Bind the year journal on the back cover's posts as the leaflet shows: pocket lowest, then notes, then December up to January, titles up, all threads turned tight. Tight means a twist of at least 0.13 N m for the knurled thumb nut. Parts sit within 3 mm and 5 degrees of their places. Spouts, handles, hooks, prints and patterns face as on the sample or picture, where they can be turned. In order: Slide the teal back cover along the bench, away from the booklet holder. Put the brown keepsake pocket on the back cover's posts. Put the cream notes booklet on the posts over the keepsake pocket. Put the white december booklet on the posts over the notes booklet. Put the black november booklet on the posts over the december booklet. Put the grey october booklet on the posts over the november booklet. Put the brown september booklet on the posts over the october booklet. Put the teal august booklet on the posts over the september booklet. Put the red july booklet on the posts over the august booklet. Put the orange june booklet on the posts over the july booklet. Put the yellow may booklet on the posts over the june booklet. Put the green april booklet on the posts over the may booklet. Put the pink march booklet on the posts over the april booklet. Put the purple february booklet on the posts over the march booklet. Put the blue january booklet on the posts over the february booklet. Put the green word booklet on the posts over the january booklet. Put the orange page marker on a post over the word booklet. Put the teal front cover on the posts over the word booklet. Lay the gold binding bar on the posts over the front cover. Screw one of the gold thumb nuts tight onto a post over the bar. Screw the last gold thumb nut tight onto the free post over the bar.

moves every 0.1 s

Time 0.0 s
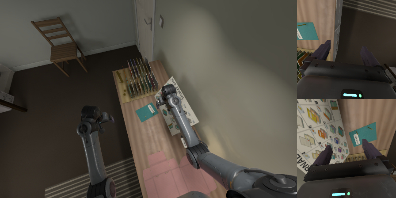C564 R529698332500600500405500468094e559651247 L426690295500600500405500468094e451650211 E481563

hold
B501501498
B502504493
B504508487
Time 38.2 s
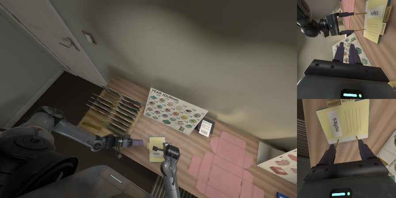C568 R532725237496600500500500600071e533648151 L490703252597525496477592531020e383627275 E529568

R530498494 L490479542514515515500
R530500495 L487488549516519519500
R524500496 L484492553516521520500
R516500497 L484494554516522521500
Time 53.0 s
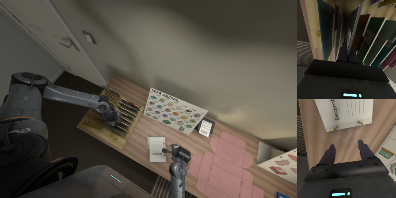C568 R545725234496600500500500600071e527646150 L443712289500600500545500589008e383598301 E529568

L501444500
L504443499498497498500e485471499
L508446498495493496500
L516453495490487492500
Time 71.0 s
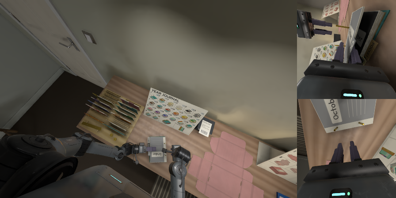C568 R545725234496600500501500600024e527646150 L513736239598521500479598500020e414650248 E529568

L467499500
L463496501
L466488503503501499500
L473476507506501499500
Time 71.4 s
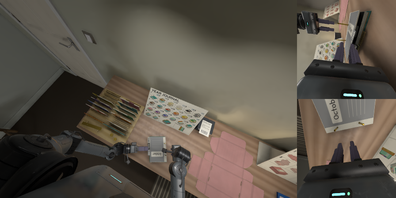C568 R545725234496600500501500600024e527646150 L498732240598521500479598503020e402646250 E529568

L482464510508502499500e467480526
L489454512510502498500e469476533
L492449515512503499500
L491449515513505501500
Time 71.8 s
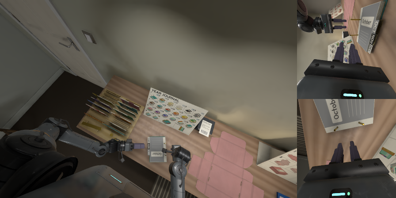C568 R545725234496600500501500600024e527646150 L492712245598520499480596520020e387635264 E529568

L487456516514508505500
L481467518515512510500
L473478520516517516500
L466487521518521521500
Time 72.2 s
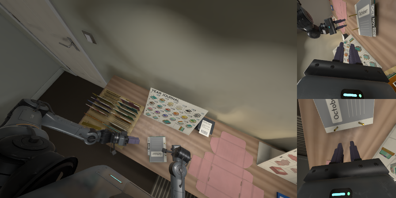C568 R545725234496600500501500600024e527646150 L482699254590541487470583547020e375615280 E529568

L461492522519525524500
L459494523520527524500
L459494524520529523500
L458493524521530523500
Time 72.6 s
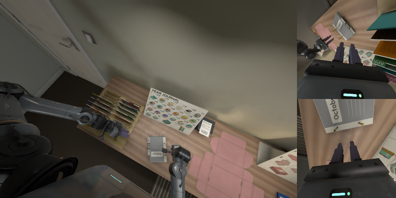C568 R545725234496600500501500600024e527646150 L464695264561575473472551581020e368593288 E529568

L458494526522531522500
L458495527522532521500
L461500527521533520500
L466507524521534518500
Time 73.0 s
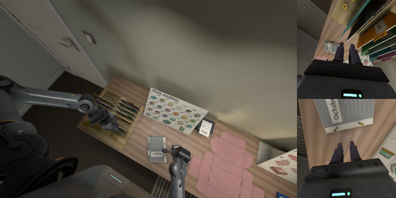C568 R545725234496600500501500600024e527646150 L446694275522596482508516598020e368585290 E529568

L474518520519532516500e517514515
L482528514516528514500
L490534510511521510500
L495536504506512506500
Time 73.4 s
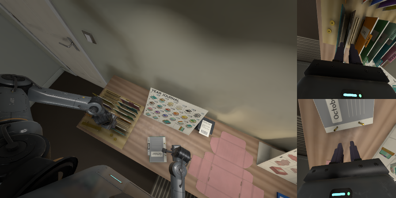C568 R545724234496600500501500600024e527646150 L439706281502600498542501591020e375593295 E529568

L498536502503505503500
L499535500
L500532500
L500529500
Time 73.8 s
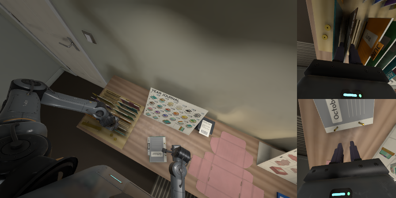C568 R545725234496600500501500600024e527646150 L439721281500600500545500589020e380602296 E529568

L501522500
L500514500
L500508500
hold
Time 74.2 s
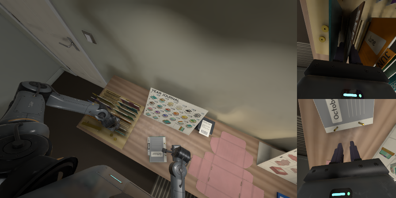C568 R545725234496600500501500600024e527646150 L439727281500600500545500590020e382606295 E529568

hold
hold
L500500500500500500493
hold
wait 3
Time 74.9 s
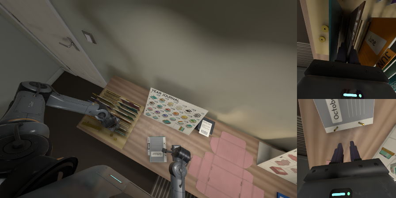C568 R545725234496600500501500600024e527646150 L439727281500600500545500590013e383606295 E529568

L500500500500500500495
hold
L500500500500500500497
hold
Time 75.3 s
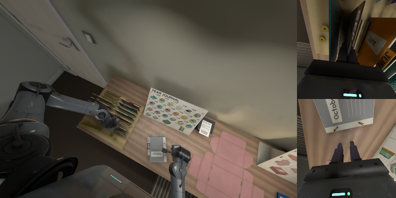C568 R545725234496600500501500600024e527646150 L439727281500600500545500590008e383606295 E529568

hold
L500496500
L500490500
L500479501
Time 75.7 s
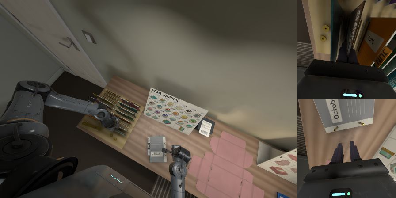C568 R545725234496600500501500600024e527646150 L439723281500600500545500590008e382605295 E529568

L500465501e490480503
L500454501e487474503
L500446500e486473500
L502443499499499499500e486472499
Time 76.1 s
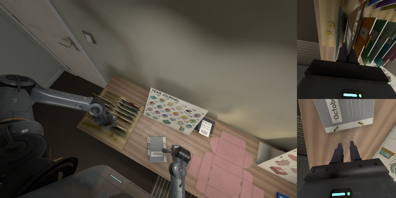C568 R545725234496600500501500600024e527646150 L439702281500600500544500590008e376595296 E529568

L506444499497496497500
L514449498492490493500
L524457497486482489500
L535469497481476485500
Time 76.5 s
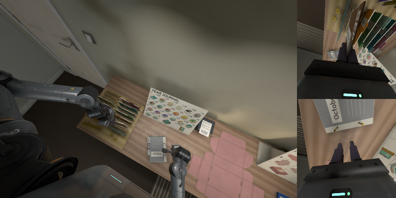C568 R545725234496600500501500600024e527646150 L447681280515598487526509596008e370583294 E529568

L546482497477473482500
L553496497475472482500
L557509498475473483500
L560517498476474484500
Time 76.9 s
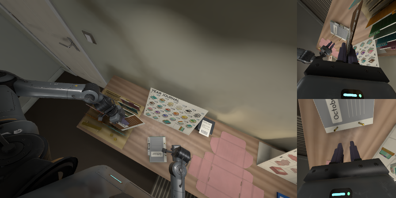C568 R545725234496600500501500600024e527646150 L470681279548581466493542590008e371586294 E529568

L559521497476475485500
L554523492477476485500e521537504
L545524485478476487500
L535527474479476489500
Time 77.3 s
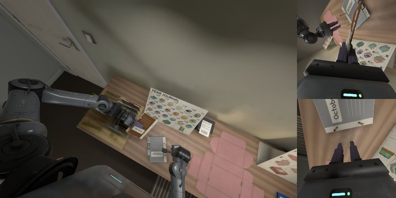C568 R545725234496600500501500600024e527646150 L492691274575556465476573564008e380601296 E529568

L526529464480476490500
L519531457481476491500
L515531455481476491500
L514531454481477491500
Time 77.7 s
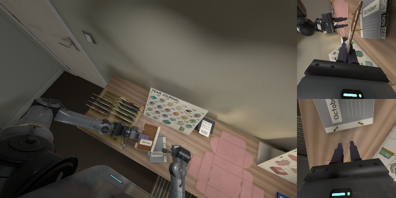C568 R545725234496600500501500600024e527646150 L501704256591536481470591529008e384621283 E529568

L514531455482479490500
L515530460485482489500
L517528468488486489500
L518525479492491490500
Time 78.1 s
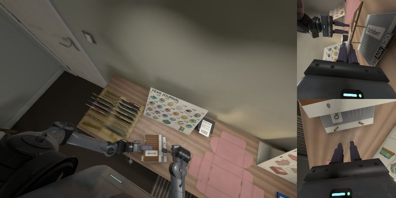C568 R545725234496600500501500600024e527646150 L508716240598518498483598503008e393640260 E529568

L517521489496496491500
L514515496499498493500
L510509499500499496500
L505505499
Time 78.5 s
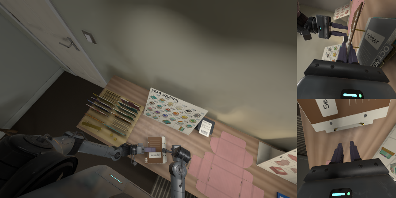C568 R545725234496600500501500600024e527646150 L513722238600508500492600500008e405647249 E529568

hold
L500501501500500500500
hold
hold
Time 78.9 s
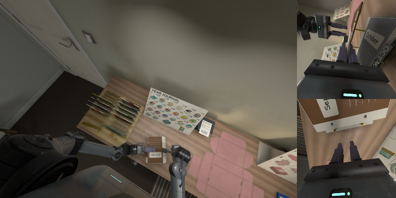C568 R545725234496600500501500600024e527646150 L513723238600508500492600500008e405648249 E529568

L505500499
L510501499
L512501499
L509502500
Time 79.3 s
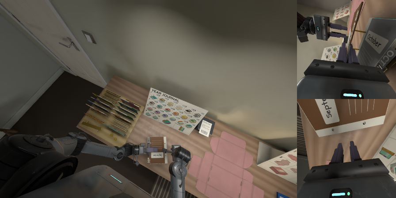C568 R545725234496600500501500600024e527646150 L517723238600508500492600500008e408648248 E529568

L504504500
L501505500
L500506500
L500508500
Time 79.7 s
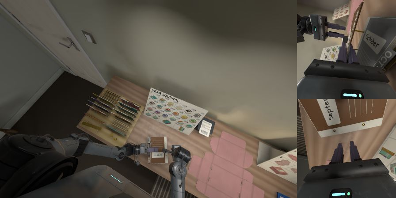C568 R545725234496600500501500600024e527646150 L518725238600508500492600500008e410649247 E529568

L500510500500501503500
L500512500500501506500
L501513500500500507500e504500505
L502514500500500507500e506500504
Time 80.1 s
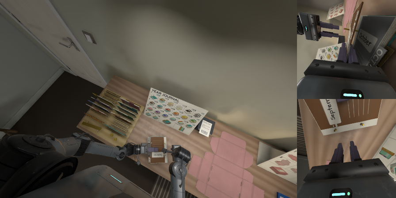C568 R545725234496600500501500600024e527646150 L518731238599517500483599500008e412650248 E529568

L501515500
L500514500
L500509499
hold
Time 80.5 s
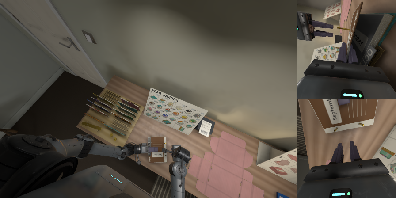C568 R545725234496600500501500600024e527646150 L518736238598518499482598500008e417651246 E529568

L499500500500500501500
hold
hold
L499501500500500500512
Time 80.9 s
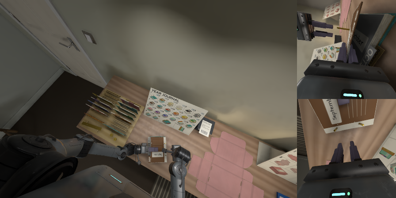C568 R545725234496600500501500600024e527646150 L518736238598519499481598500008e416651246 E529568

hold
L500500500
hold
hold
